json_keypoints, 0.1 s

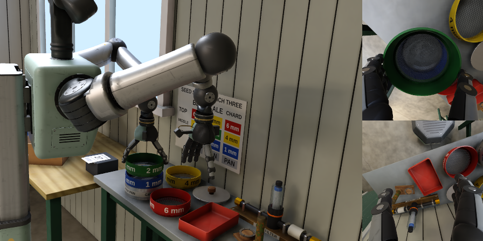R 456 -164 241, 0 0 -100, 0 100 0, 126, tips 0 -75 145, 23 74 147, 0 74 147, -23 74 147. L 399 181 140, 0 0 -100, 87 -49 -1, 126, tips 0 82 141, 23 -82 142, 0 -84 141, -23 -80 143. Base. Camera -155 -1244 720, 43 87 -26, 90 -43 6
{"right": {"points": [456.7, -164.2, 360.5, 456.4, -237.4, 240.6, 456.4, -91.3, 240.5], "thumb": [0.0, -75.3, 145.1], "index": [23.0, 73.6, 146.7], "middle": [0.0, 73.6, 146.7], "ring": [-23.0, 73.7, 146.7]}, "left": {"points": [399.9, 180.2, 260.5, 462.8, 144.6, 140.0, 335.8, 216.8, 141.0], "thumb": [0.0, 82.5, 140.8], "index": [23.0, -81.9, 141.6], "middle": [0.0, -84.1, 140.7], "ring": [-23.0, -80.1, 142.8]}, "base": [0.0, 0.0, 0.000]}

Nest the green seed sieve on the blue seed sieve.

{"left": {"points": [400.2, 179.7, 253.2, 463.7, 145.1, 132.7, 336.7, 217.3, 133.6], "thumb": [0.0, 64.7, 148.0], "index": [23.0, -71.5, 145.9], "middle": [0.0, -72.7, 145.9], "ring": [-23.0, -74.2, 145.1]}, "base": [-0.1, 0.0, 0.000]}
